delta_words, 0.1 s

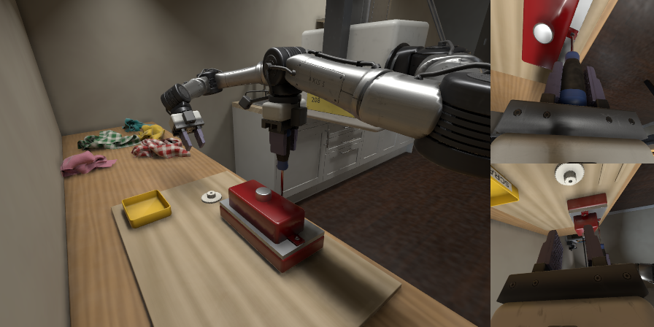R -168 253 752, 38 74 -55, 82 0 57, 34. L 82 196 547, 0 100 0, 68 0 73, 29. Base. Camera 427, -1 40 92, 100 3 0

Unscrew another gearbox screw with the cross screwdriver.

R right 0 tipaway 0 L down 3 tipaway 0 close 29
